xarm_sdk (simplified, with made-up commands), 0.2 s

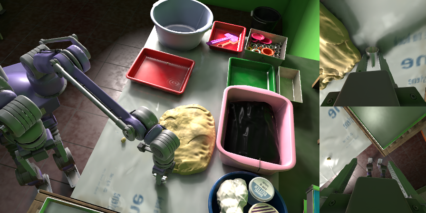R 491 91 236, 0 0 -100, 0 -100 0, 80. L 604 409 22, 0 -1 -100, 59 -81 1, 25. Camera 933 169 965, -52 33 -79, 49 87 5
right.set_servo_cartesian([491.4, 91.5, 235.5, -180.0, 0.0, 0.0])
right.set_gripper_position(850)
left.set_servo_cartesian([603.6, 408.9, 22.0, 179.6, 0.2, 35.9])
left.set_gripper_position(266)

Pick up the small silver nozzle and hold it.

right.set_servo_cartesian([491.2, 91.4, 235.6, -180.0, 0.0, 0.0])
left.set_servo_cartesian([598.8, 411.2, 46.1, 178.6, -1.5, 34.4])
left.set_gripper_position(183)
